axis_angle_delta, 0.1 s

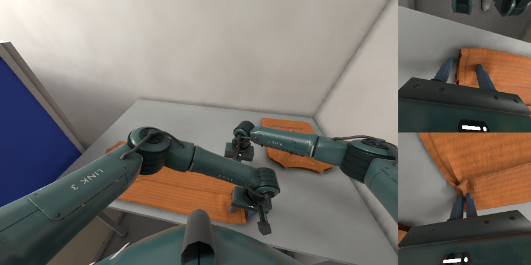R 503 -162 18, 1 0 -100, 21 98 0, 8. L 311 -151 15, 3 9 -100, 20 98 9, 55. Base. Head 0 42. Camera 112 0 571, 74 0 -67, 0 -100 0

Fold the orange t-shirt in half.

right position: -0.1 0.0 -0.4; rotation: 0.24 0.94 0.26 0.2; gripper: 0.5
left position: 0.1 0.3 -0.3; rotation: 1.00 -0.02 0.01 1.0; gripper: 4.8
base: 0.0 0.0 0.0
